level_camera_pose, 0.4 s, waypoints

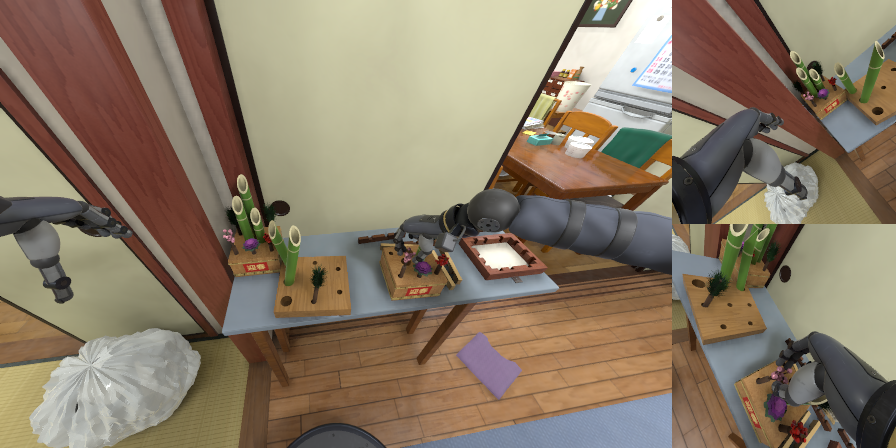R 187 429 366, 0 100 0, -65 0 76, 24, tips 15 28 124, 24 65 125, 6 67 125, -10 41 58, -22 41 53. L -360 270 216, 0 100 0, 5 0 -100, 96, tips 15 12 123, 21 -106 124, 4 -106 125, -13 -107 122, -28 -104 102. Camera 601, 1 67 74, 100 -1 0
R547607341500600500435500576024t500500500i500500500m500500500r500500500l500500500 L410567304500600500505500400096t500500500i500500500m500500500r500500500l500500500

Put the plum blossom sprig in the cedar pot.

R547609341500600500435500576009t501505499i500498499m500498499l500500501
